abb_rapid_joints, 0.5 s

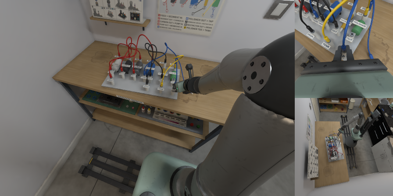R joints -32 11 -24 133 101 28 -124, 506 162 913, 54 48 -69, 66 -75 0, 14. Torso joints 419. Base. Camera 2 173 1421, 56 19 -80, 32 -95 0
MoveAbsJ [-31.7,11.4,-24.2,133.2,101.3,27.5,-124.4], vmax, fine, tool0;
g_MoveTo 13.6;
Set_torso [418.6];
Set_base [0.0,0.0,0.0];

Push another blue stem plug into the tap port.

MoveAbsJ [-31.5,13.3,-24.3,133.6,105.2,28.6,-128.4], vmax, fine, tool0;
g_MoveTo 0.2;
